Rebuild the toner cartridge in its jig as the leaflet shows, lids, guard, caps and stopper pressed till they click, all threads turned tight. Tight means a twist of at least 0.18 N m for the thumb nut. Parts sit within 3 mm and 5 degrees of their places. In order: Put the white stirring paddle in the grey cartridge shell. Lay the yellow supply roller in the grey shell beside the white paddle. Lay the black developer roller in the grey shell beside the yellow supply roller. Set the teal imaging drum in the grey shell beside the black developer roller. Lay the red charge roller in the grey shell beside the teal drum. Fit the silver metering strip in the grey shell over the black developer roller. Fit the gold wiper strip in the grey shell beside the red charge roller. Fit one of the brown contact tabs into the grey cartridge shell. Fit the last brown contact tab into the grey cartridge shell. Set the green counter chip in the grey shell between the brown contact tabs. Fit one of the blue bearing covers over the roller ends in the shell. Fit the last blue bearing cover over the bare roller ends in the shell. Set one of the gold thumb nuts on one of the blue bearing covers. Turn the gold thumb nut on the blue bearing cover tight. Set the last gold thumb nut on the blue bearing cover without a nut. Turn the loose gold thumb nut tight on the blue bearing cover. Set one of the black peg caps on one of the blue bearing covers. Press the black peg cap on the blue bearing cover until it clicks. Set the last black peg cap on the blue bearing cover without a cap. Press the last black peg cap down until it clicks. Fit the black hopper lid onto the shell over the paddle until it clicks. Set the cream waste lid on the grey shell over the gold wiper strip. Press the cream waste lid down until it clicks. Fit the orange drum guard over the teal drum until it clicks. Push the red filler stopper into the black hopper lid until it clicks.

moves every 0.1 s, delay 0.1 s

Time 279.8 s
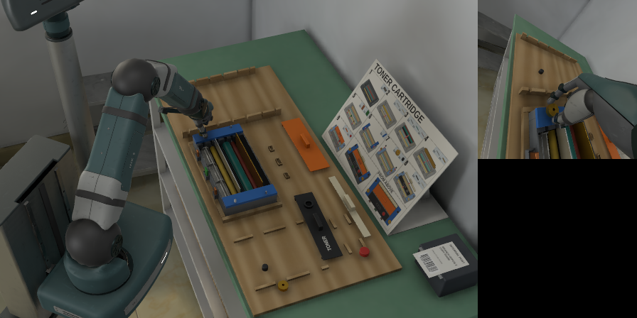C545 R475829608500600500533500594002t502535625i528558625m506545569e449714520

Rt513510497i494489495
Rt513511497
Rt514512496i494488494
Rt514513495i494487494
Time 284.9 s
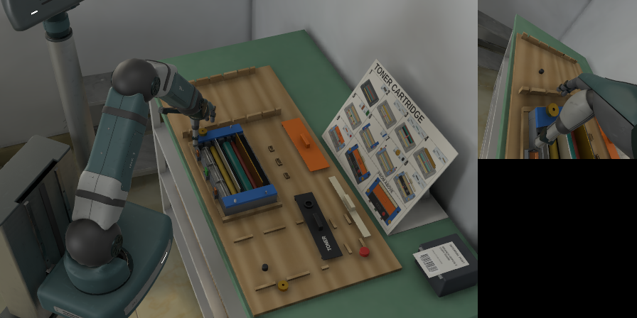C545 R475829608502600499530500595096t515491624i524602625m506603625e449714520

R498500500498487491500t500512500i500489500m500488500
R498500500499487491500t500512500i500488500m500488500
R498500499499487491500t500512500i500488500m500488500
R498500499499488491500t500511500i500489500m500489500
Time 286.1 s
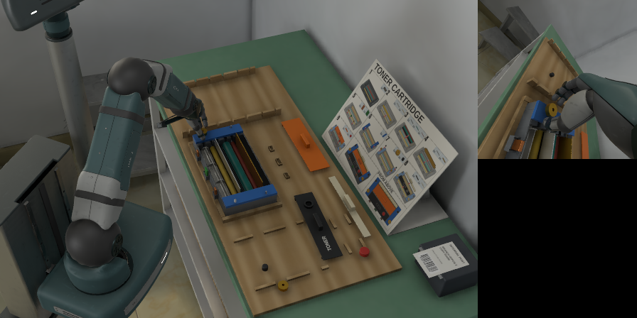C545 R475829608528596501495500600038t515520624i523574625m506574625e447714520

Rt500505499i500498499m500498499
Rt500499501i500499500m500500501
Rt500499500
hold
Rt500499500
hold
R499501499
R499502499m500499500
Rt501507499i500497500m500496499
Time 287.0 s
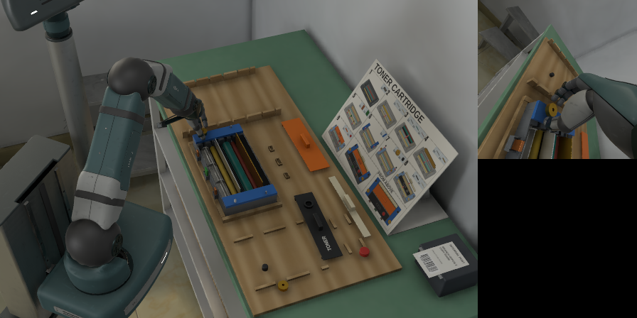C545 R475829608528596501496500600036t515521624i524572625m506572626e447714520

Rt500503500m500497500
Rt501510498i500495499m500495498
Rt500502500i500496500m500496500
Rt500502500i500496500m500496500
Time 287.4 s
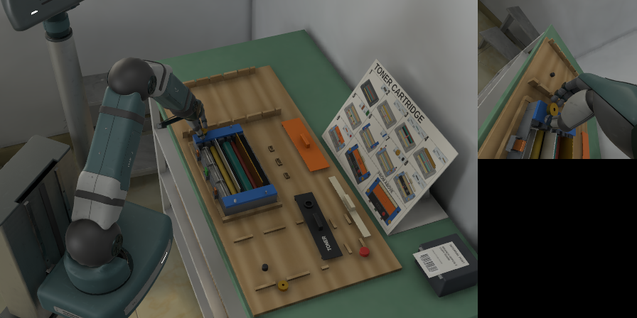C545 R475829607528596501495500600027t516526624i524568625m506569625e447714520

Rt499496501i500497501m500497501
Ri500496500m500496500
R500500500i500495500m500501500
R500500500500500500500t500502500i500498500m500499500
Rt501513497i499494498m500494498
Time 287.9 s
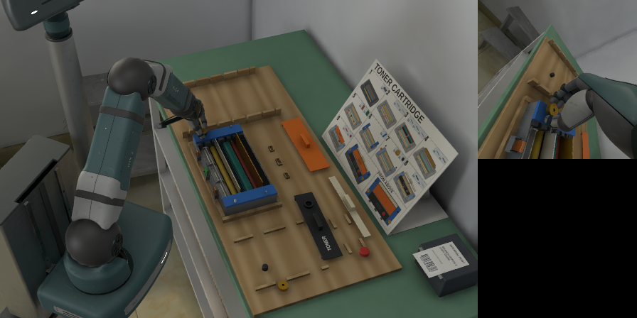C545 R475829608528596501495500600024t515525624i524563626m506565625e447714520

Rt502524493i498489496m500489496
Rt502524492i498488496m499488495
Rt501518494i498491497m499491496
hold
hold
Ri499491497
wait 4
R501499500500505504500
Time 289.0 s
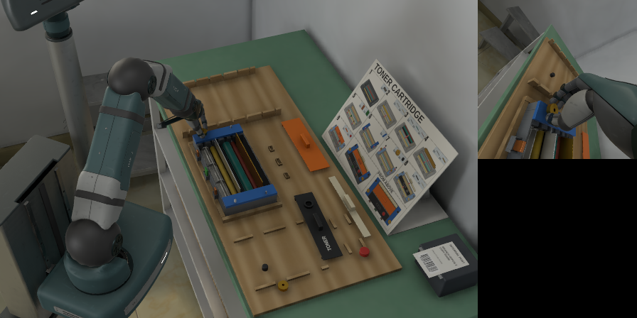C545 R475829608528596501495500600018t515529624i524562625m506563625e447714520

R502499500500510508500
R502499500501512509500
R502499500501512509500t503519494i498491497m500491496
R502499500501513509500t504522493i498489496m500489496
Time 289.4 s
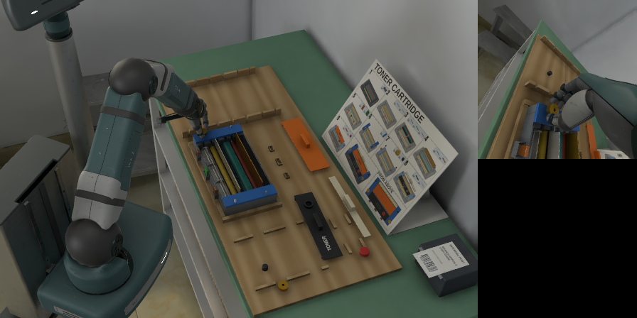C545 R475829608517599499509500600017t514530623i524561625m506563625e448714520

R502499500502513509500t505524491i498488495m500488495
R502499499502513509500t506526490i498488495
R503499499502513509500
R503499499503514509500t508525491m500487495
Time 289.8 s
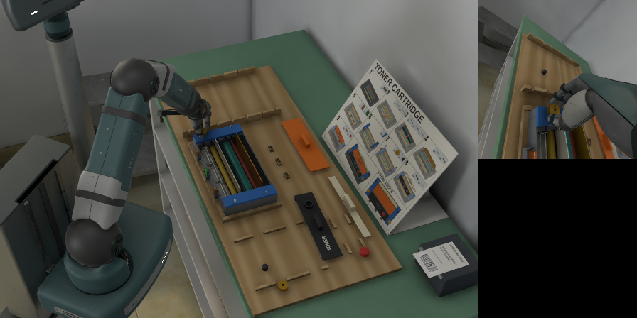C545 R475829608505600499526500597016t511530623i525560625m506563625e448714520

R503499499504514509500
R502499498504513508500
R502499498504513508500t510525490m499487494
R502500498505513508500
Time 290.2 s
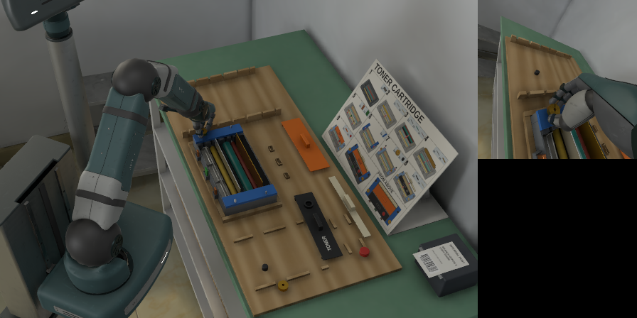C545 R475829608492600504544500590016t510530623i525560625m507563625e449714520

R502500498505513508500t512525490
R502499498505512508500
R502500498505511507500t512524491i496487495
R502499498504508505500
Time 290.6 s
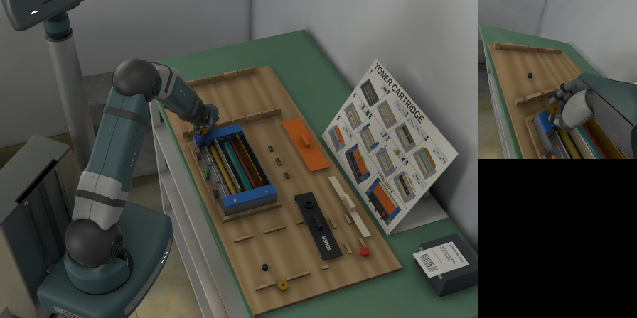C545 R475829608481597515561500579016t511531623i525561625m506564624e450714519

hold
Rt513524491
R500500499500500500500
Rt510519494i497488496m500490496
Rt503507499i499496499m500497499
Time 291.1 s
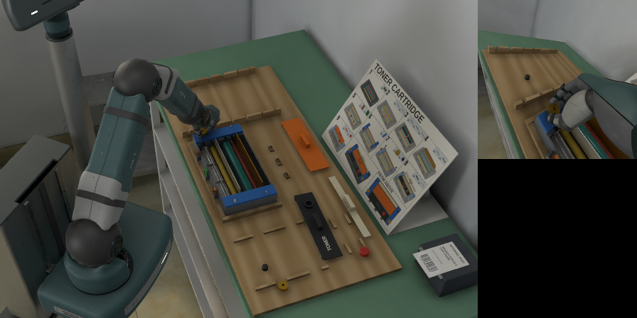C545 R475829607479596518565500576017t512531623i524562625m506563624e450714519

Rt499499500i500501500m500501500
Rt500497500i501503500m500503500
Rt500496500i500505500m500505500
Rt503491500i500510499m500510500
Rt503492501i500508500m500509501
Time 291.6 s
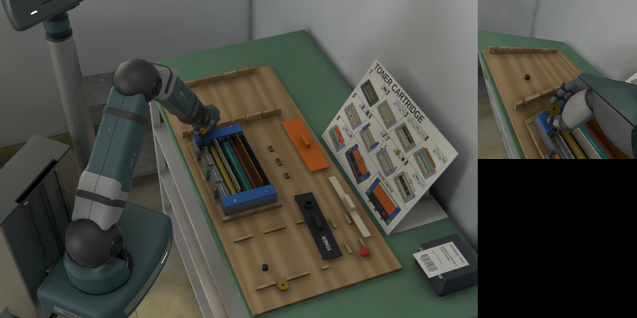C545 R475829607479596518565500576022t511528623i524565625m506566624e450714519

Rt503495501i500505500m500508501
Rm500505501
R500500500t501500500
Rt501500500m500503501
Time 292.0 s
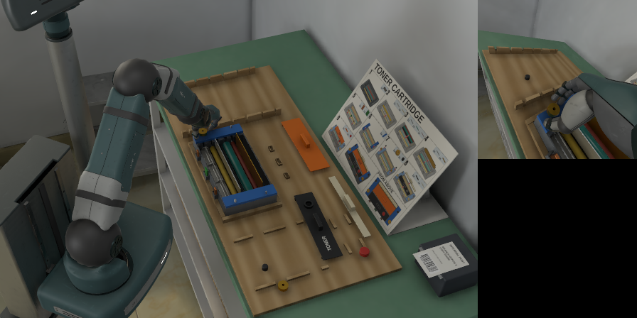C545 R475829607479596518565500576039t514520624i524573625m506575625e450714519

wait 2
R500500501497495497500t501502500i499499500m500500501
R500500501495491494500t501509498i499496499m500496499
R500500501495489493500t501517497i499492499m500492498
R499500501495488492500t501519495i499490498m500490497
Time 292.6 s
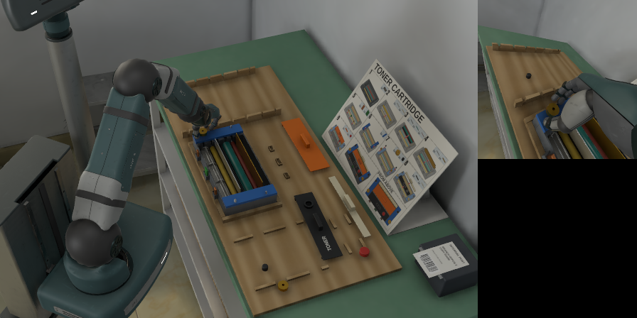C545 R476829607482598513560500580036t515523624i524572625m506576625e450714519

R498499501495487492500t499493502i500503501m500500501
R499499502495487492500t499488502i501506501
R499499502496487492500t499487502i501506501
R498500501497487492500t500495500i500502500
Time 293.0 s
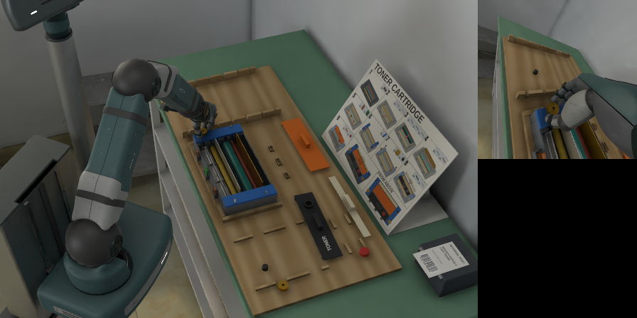C545 R476829607493600503544500590031t515525624i523571625m506571625e449714520

R497499501497487491500t501500500
R498500500497487491500t500502500
R498500500498487491500
R498500500498487491500t500501500
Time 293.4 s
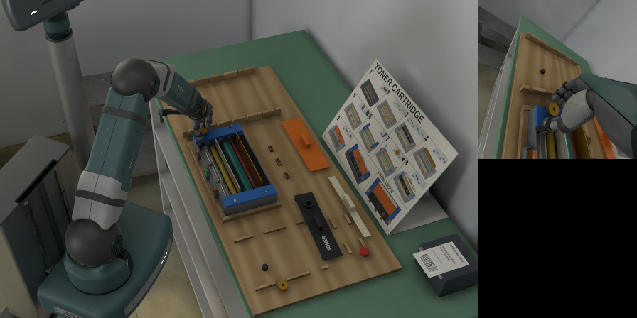C545 R475829608504600499528500596037t515520624i523573625m506572625e449714520

R498499500498487491500
R498500500499488491500
R498500500500488491500
R498500499500489491500
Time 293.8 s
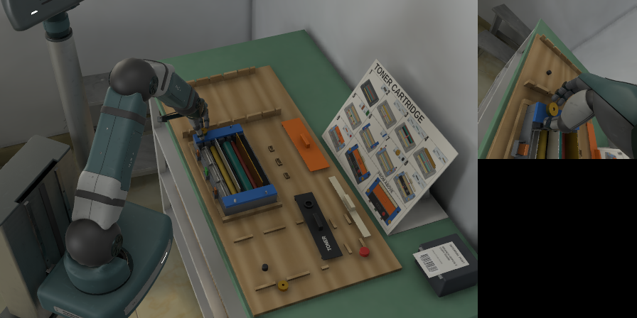C545 R475829608520598499506500600036t515521624i523572625m506572625e448714520

R499500499500493495500
hold
R500500500500500500500
Rt500503500i500497500m500497500
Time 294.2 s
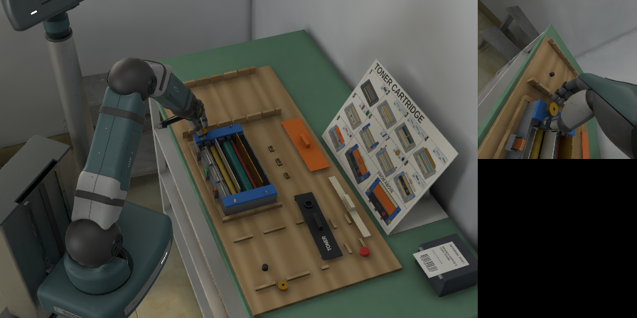C545 R475829608528596501496500600036t515521624i523572625m506572625e447714520

Rt500508499m500497499
Rt500503500m500498500
Rt501508498i500496499m500496499
Rt500503500i500496500m500496500
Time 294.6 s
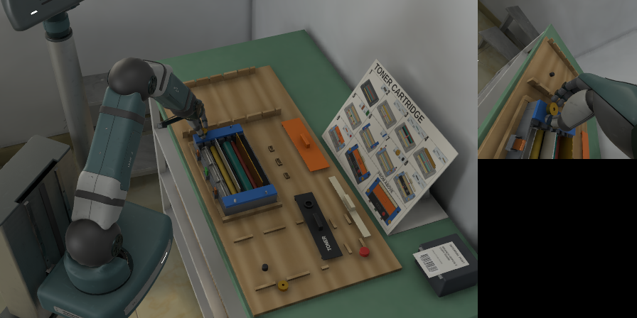C545 R475829608528596501496500600028t515526624i523570625m506570625e447714520

Rm500496500
Rt500496501i500497501m500496501
Ri500496500m500496500
Rt500497500i500495500m500495500
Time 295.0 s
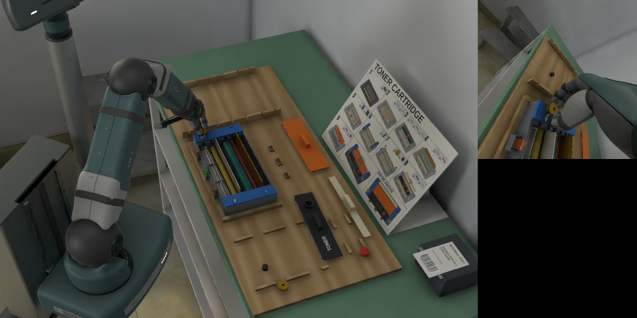C545 R475829608528596501496500600023t515527624i523566625m506565625e447714520

Rt500505499i500498499m500498499
Rt501517496i499493498m500493497
Rt502527492i498488496m499489495
Rt503528490i498486495m499487494
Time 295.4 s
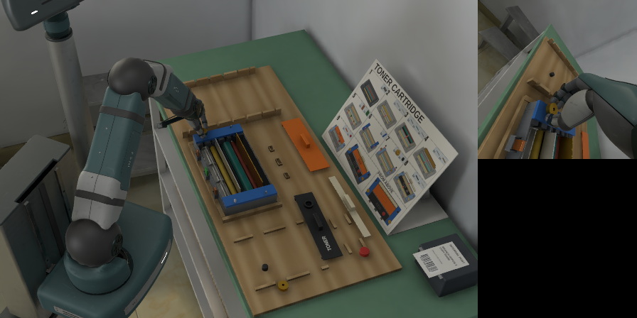C545 R475829608528596501496500600020t515528624i524563625m506563625e447714520

Rt503528490i498485495m499486494
Rm500485494
hold
Rt504528489
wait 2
R500500500500505504500
R501500500500510508500
